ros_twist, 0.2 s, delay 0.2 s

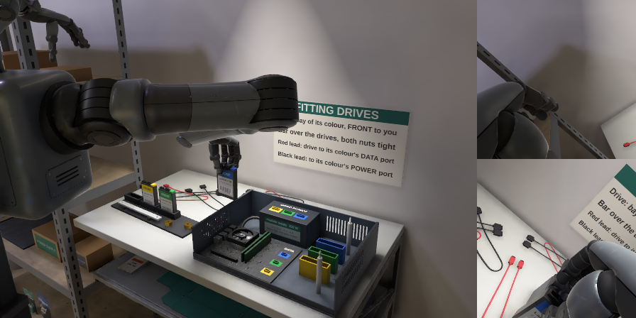R 533 -261 217, 1 0 -100, 97 -24 1, 9, tips 17 34 123, 25 60 124, 6 58 125, -13 56 121. L 486 187 565, 26 0 -97, -95 20 -26, 96, tips 17 13 122, 29 -106 123, 6 -107 125, -18 -107 121. Base. Camera -485 -655 636, 89 30 -34, 31 -95 -3

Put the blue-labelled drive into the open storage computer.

right_twist: {linear: {x: -0.057, y: -0.229, z: 0.000}, angular: {x: -0.02, y: 0.02, z: 0.05}}
right_gripper: {position: 0.000}
right_thumb: {thumb_x: 0.000, thumb_y: 0.000, thumb_z: 0.000}
right_index: {index_x: 0.000, index_y: 0.000, index_z: 0.000}
right_middle: {middle_x: 0.000, middle_y: 0.000, middle_z: 0.000}
right_ring: {ring_x: 0.000, ring_y: 0.000, ring_z: 0.000}
left_twist: {linear: {x: 0.000, y: 0.000, z: 0.000}, angular: {x: 0.00, y: 0.00, z: 0.00}}
left_gripper: {position: 0.096}
left_thumb: {thumb_x: 0.000, thumb_y: 0.000, thumb_z: 0.000}
left_index: {index_x: 0.000, index_y: 0.000, index_z: 0.000}
left_middle: {middle_x: 0.000, middle_y: 0.000, middle_z: 0.000}
left_ring: {ring_x: 0.000, ring_y: 0.000, ring_z: 0.000}
cmd_vel: {linear: {x: 0.000, y: 0.000}, angular: {z: 0.00}}
